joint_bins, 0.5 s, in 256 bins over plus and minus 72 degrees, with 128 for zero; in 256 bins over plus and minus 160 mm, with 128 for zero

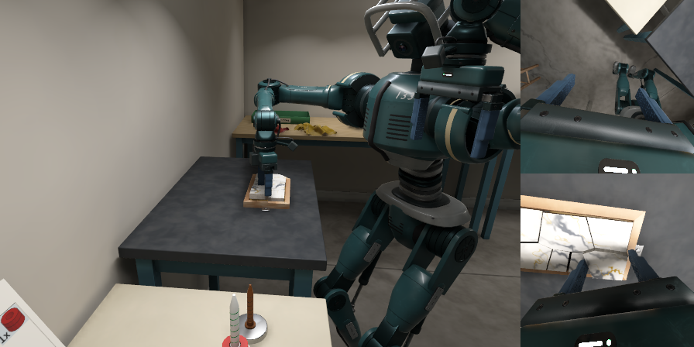R joints 93 46 -101 114 -92 81 76, 407 -170 49, 0 0 -100, 14 99 0, 74. L joints 152 75 -112 119 -57 115 -131, 292 333 308, 0 0 -100, 0 -100 0, 110. Torso joints 403. Base. Camera 784 723 444, -35 -87 -34, -93 37 1

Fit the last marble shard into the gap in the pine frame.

126 128 127 128 126 127 128 161 128 128 128 128 128 128 128 255 128 128 128 128
